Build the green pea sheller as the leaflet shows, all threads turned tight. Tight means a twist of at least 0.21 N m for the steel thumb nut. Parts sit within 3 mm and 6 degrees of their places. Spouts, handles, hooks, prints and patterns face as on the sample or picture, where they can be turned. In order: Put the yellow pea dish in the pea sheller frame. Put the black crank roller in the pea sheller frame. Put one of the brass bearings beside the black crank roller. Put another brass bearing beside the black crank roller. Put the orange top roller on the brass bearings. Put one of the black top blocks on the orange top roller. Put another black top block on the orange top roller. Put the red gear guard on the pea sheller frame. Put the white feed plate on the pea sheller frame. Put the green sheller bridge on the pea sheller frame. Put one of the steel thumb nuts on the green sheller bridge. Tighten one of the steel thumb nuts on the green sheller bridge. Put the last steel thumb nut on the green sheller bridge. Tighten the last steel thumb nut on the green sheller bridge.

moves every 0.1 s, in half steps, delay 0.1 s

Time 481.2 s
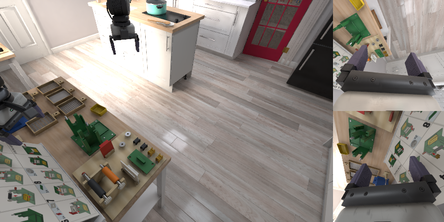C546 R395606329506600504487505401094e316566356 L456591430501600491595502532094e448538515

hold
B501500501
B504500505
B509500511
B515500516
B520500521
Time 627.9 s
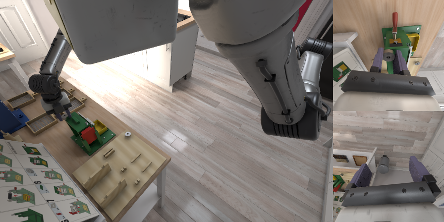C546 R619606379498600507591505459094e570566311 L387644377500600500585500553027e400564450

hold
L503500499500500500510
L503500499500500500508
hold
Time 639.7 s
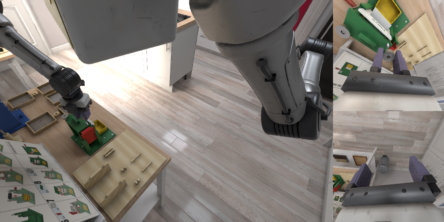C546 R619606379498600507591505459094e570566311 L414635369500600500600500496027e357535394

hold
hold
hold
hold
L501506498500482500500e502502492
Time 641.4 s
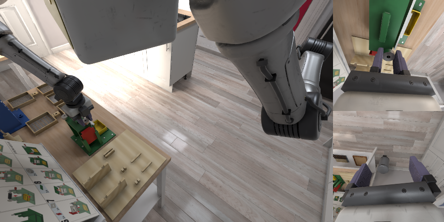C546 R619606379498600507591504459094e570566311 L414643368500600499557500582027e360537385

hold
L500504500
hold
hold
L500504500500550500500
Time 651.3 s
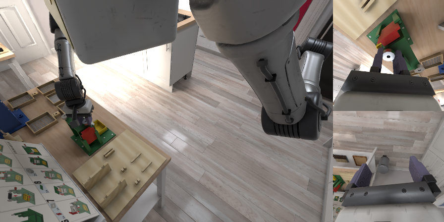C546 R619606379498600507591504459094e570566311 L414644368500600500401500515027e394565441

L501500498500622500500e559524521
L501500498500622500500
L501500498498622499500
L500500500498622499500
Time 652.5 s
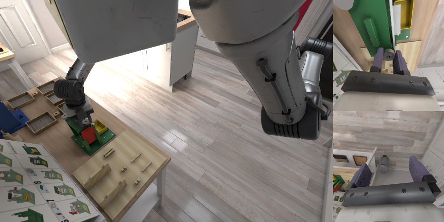C546 R619606379498600507591504459094e570566311 L414644368500600500594500534027e430577446

L502500501500534500500
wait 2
L502500501500498500510
L502500501500498500508
hold
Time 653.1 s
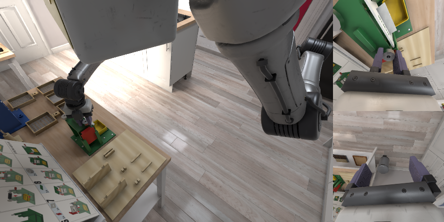C546 R619606379498600507591504459094e570566311 L414644368500600500598500519027e434578445

hold
L500500500
hold
Le490498501
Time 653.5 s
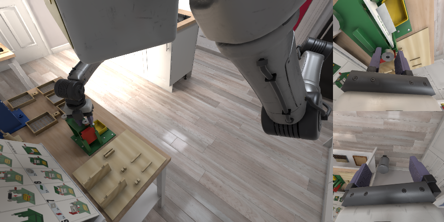C546 R619606379498600507591504459094e570566311 L414644368500600500598500520035e434578445

L500492500500492500500e471494507
L498484499500478500500e450488511
L498484499500442500500e430480511
L500492500500406500500
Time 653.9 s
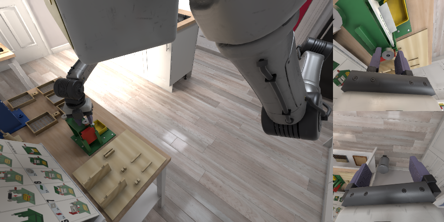C546 R619606379498600507591505459094e570566311 L414642368500600500595500532035e424575447

L499500502500386500500
L499502502500380500500
L500500500500380500500
L500498500500380500500
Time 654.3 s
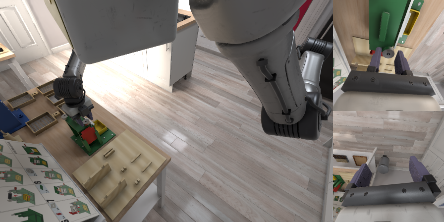C546 R619606379498600507591505459094e570566311 L414641368499600500540501592035e407570446

L500500500501380498500
L500500500501380498500
L500500500500380500500
L500500500500380500500e453480481
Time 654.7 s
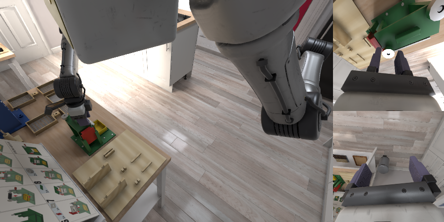C546 R619606379498600507591505459094e570566311 L414641368500600500455500589035e394565442

L500500500500382500500
L501500498500380500500
L498498499500380500500
L500500500500380500500
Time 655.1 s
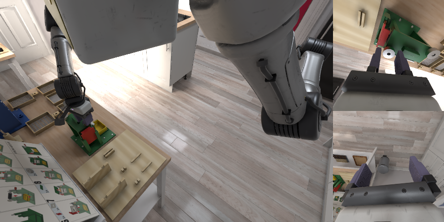C546 R619606379498600507591505459094e570566311 L414641368500600500402500522035e384560436

L500500500500380500500
L500500500500380500500
L500500500500380500500e463478463
L500500500500380500500
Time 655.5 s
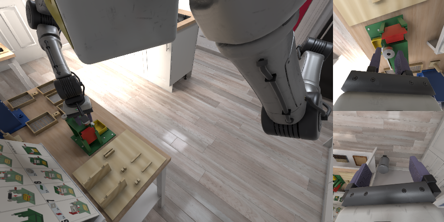C546 R619606379498600507591505459094e570566311 L414641368500600499421500438035e375555429

L500500500500382500500e470480463
L498498499500384500500
L502500501500384500500e470478456
L501500498500382500500
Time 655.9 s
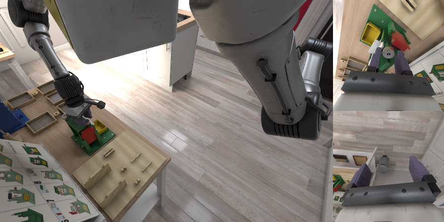C546 R619606379498600507591505459094e570566311 L414641368500600500496500400035e369550420

L501500498500380500500
L499498497500380500500e468468430
L500500500500380500500
L499500502500380500500e480472434
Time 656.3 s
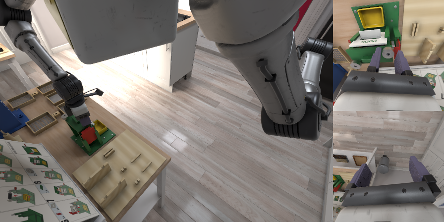C546 R619606379498600507591505459094e570566311 L414641368500600500574499433035e362544406

L498506499500380500500e493492471
L500516500500382500465e504508493
L503516502500416500500e506510494
L501506498500462500500e502502492
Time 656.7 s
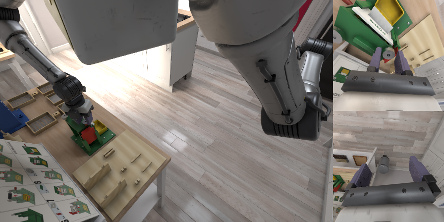C546 R619606379498600507591505459094e570566311 L414643368500600500599500512035e361544401

hold
L499500502
hold
hold
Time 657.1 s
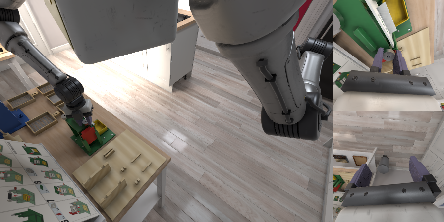C546 R619606379498600507591504459094e570566311 L414644368500600500598500520027e361543401

hold
L502500501500550500500
L502500501500600500500
L502500501500622500500e531536584
L502500501500624500500
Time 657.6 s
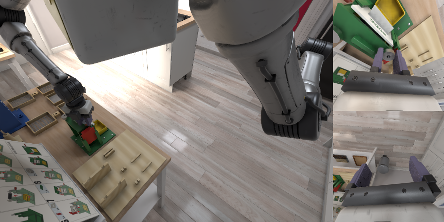C546 R619606379498600507591504459094e570566311 L414644368500600500597500475027e365548412

L502500501500624500500
L502500501500624500500e541532562
L502500501500622500500
L502500501501622498500
